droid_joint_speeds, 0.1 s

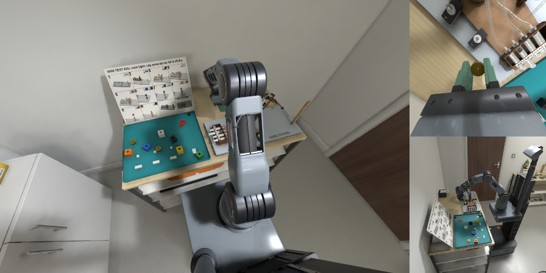R joints 8 37 88 -21 67 128, 528 -126 119, -22 -30 -93, -81 58 0, 25. Torso joints 466. Base. Camera 8 145 682, 54 -17 -82, -30 -95 0

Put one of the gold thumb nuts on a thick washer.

[0.52, 0.09, -0.02, -0.07, -0.18, -0.28, 1.00, 0.000, 0.000, 0.000, 0.00]
